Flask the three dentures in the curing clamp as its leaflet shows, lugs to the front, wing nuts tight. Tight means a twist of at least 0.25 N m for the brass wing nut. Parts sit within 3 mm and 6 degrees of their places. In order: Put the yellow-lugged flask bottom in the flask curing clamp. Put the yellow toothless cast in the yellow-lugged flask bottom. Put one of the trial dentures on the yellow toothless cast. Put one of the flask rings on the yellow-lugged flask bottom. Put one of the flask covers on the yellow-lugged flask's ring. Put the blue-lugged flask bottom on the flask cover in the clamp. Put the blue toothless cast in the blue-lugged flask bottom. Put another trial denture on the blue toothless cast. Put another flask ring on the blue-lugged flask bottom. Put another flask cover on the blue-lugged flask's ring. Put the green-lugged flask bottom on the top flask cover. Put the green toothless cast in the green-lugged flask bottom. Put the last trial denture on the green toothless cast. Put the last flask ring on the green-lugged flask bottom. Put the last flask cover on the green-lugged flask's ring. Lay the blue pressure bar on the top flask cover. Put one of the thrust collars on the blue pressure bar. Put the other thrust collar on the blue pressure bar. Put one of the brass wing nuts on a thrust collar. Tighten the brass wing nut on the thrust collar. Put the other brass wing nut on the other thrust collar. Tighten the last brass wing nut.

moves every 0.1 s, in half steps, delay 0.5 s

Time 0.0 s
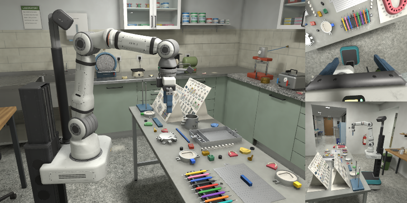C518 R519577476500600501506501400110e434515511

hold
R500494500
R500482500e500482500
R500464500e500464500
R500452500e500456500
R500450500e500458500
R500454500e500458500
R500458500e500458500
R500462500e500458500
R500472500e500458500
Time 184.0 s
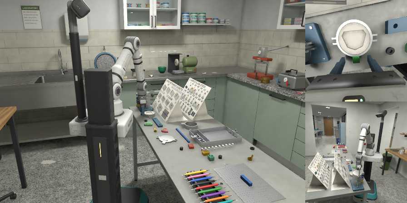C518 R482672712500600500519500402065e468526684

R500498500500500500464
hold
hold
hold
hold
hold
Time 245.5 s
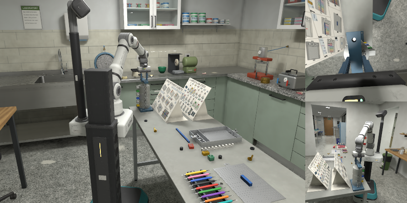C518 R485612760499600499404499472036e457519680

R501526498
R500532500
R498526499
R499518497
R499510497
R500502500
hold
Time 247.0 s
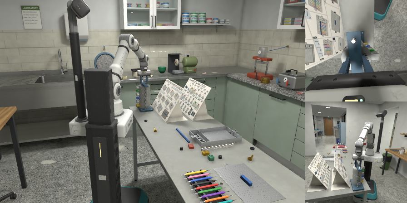C518 R485620760500600499404499472036e458521682

R501496498
R501476498
R499454497
R499442497500502500500
R503444491500502500496
R512460468500506500500
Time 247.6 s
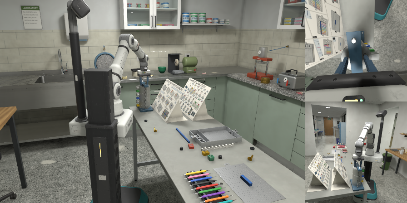C518 R485620760500600499404499472050e458521682

R520478439500510500500
R522502412500512500500
R520526399500514500500
R517546397500516500500
R513556402500516500500
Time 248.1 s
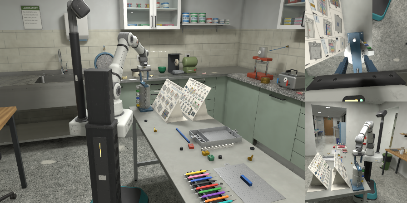C518 R486608758500600499404500473048e457517678

R508568403500516500500
R504576403500516500500
R501584404498516499500
R500586408498518499500
R498590412500518500500
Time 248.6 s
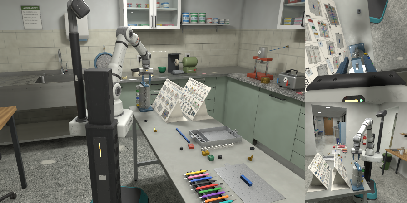C518 R491614734500600500401500486046e457509664

R497592416500518500500
R496596419500518500500
R494596423500518500500
R492592429500516500500
R493582438500514500500
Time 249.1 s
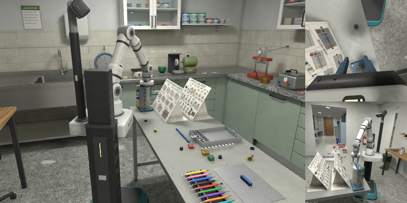C518 R492636709500600500400500501046e460507658

R493560457501510498500
R495538473501508498500
R498518489
hold
R500500500
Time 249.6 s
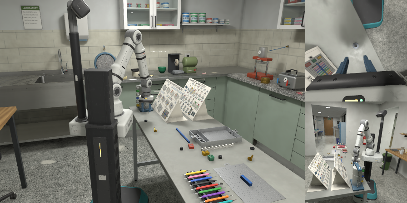C518 R491661688499600500402499517046e471514664

hold
hold
hold
R496522499500500500494
R494542498
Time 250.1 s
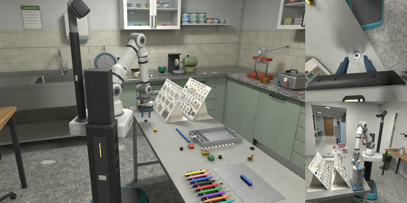C518 R491669684500600500402500522046e478519669

R496540500
R499526502
R500512500
hold
hold
R498500499500500500460
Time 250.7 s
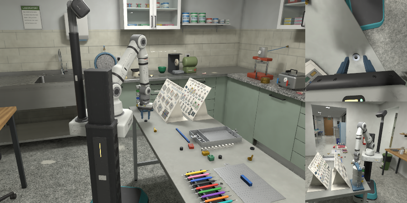C518 R490673683500600500402500522040e480523672

hold
R500500500
hold
hold
hold
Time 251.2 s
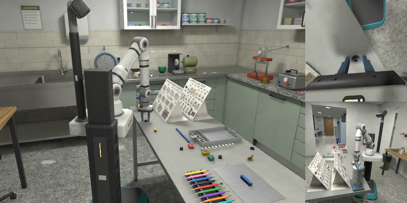C518 R490677683500600500402500522040e482526674

hold
hold
R500476500
R500452500500498500500
R495436507500494500500
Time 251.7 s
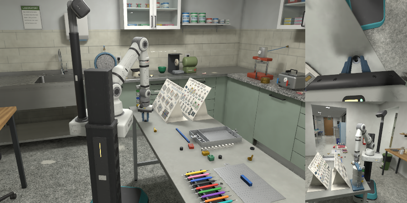C518 R490677683500600500402500522025e482526674

R488428521500490500500
R478418543497482501500
R471408562498474499500
R470406576500470500500
R469408583499468502500
R474410588499468502500
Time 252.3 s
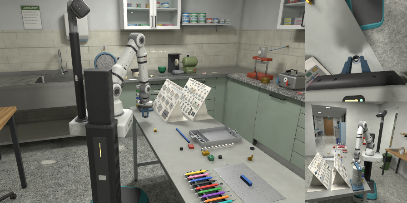C518 R489666685500600501402500519025e477519669

R477412592500468500500
R480416593502468501500
R484418596502470501500
R490424603500470500500
R493430606500468500500
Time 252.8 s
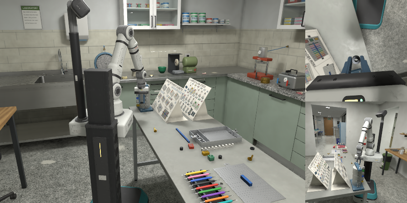C518 R481642703500600500400500494025e458507659

R500438604500470500500
R505444602500472500500
R513452609500470500500
R520462614500470500500
R528476608500472500500
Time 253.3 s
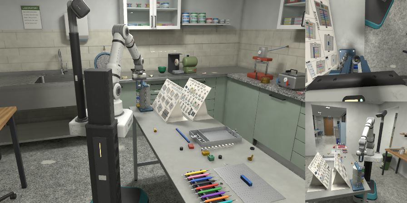C518 R477620729501600500406501465025e451505659

R531486595502474501500
R525496565502482501500
R517502536502490501500
R509502516
R505500508501498498500
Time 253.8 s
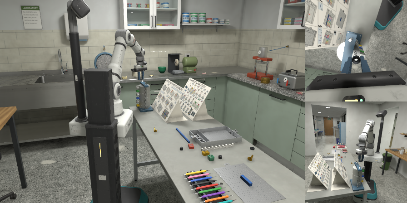C518 R479607758500600499420500440025e453513674

R502502505
hold
hold
hold
hold
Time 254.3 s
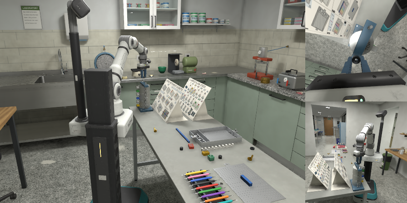C518 R484606771500600500427500431025e457524685

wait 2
R490504511
R482510521
R485516518
R493518508
R497516501502500501500
R498514499
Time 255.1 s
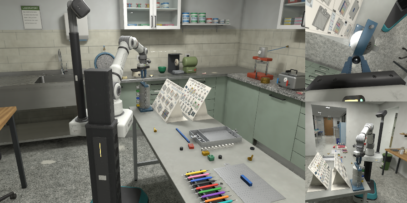C518 R484606772500600500428500431025e457524686

R497510501
R497506503
hold
hold
hold
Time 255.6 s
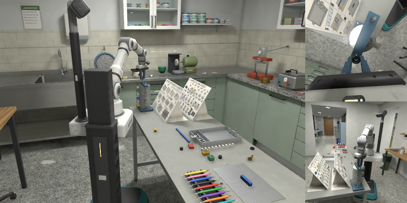C518 R481610775500600500428500431025e456527689

R501516503
R504528501
R506522502
hold
R502500501
